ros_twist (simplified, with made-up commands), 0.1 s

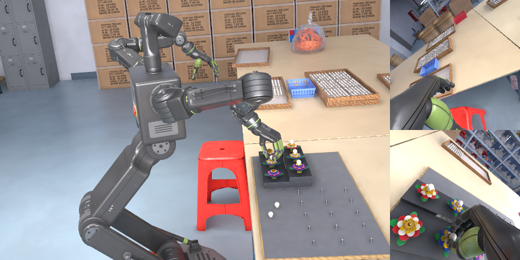R 407 -182 75, 0 0 -100, 88 -48 0, 12, tips 15 34 124, 21 61 125, 4 61 125, -12 60 122, -28 62 109. L 314 457 253, 0 0 -100, -100 0 0, 96, tips 15 12 123, 21 -106 124, 4 -106 125, -13 -107 122, -28 -104 102. Base. Camera -153 -1725 815, 17 92 -35, 97 -21 -9

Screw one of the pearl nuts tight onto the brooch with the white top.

right_twist: {linear: {x: 0.000, y: 0.000, z: 0.000}, angular: {x: 0.00, y: 0.00, z: 0.00}}
right_gripper: {position: 0.008}
right_thumb: {thumb_x: 0.001, thumb_y: 0.009, thumb_z: -0.005}
right_index: {index_x: 0.000, index_y: 0.000, index_z: 0.000}
right_middle: {middle_x: 0.000, middle_y: 0.013, middle_z: 0.001}
right_ring: {ring_x: 0.000, ring_y: -0.011, ring_z: 0.000}
right_little: {little_x: 0.004, little_y: -0.021, little_z: 0.000}
left_twist: {linear: {x: 0.000, y: 0.000, z: 0.000}, angular: {x: 0.00, y: 0.00, z: 0.00}}
left_gripper: {position: 0.096}
left_thumb: {thumb_x: 0.000, thumb_y: 0.000, thumb_z: 0.000}
left_index: {index_x: 0.000, index_y: 0.000, index_z: 0.000}
left_middle: {middle_x: 0.000, middle_y: 0.000, middle_z: 0.000}
left_ring: {ring_x: 0.000, ring_y: 0.000, ring_z: 0.000}
left_little: {little_x: 0.000, little_y: 0.000, little_z: 0.000}
cmd_vel: {linear: {x: 0.000, y: 0.000}, angular: {z: 0.00}}
